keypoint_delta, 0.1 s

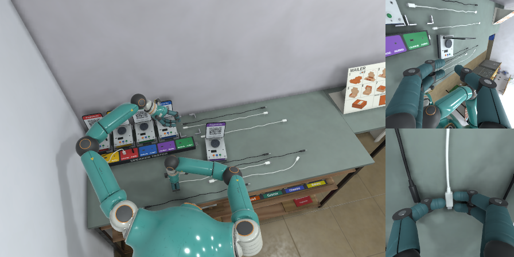R -114 1391 647, 1 100 0, 21 0 -98, 13, tips 0 -16 127, 12 13 128, -12 14 128. L -99 1093 853, 68 73 7, 73 -68 1, 17, tips 0 18 146, 12 -17 147, -12 -17 147. Base. Camera 1388, -1 80 59, 100 1 0

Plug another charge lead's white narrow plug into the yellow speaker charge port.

R500500500501500496499500504t500502500i500498500m500498501 L500500500503497500496503500t500500500i500500500m500499500 B500500500
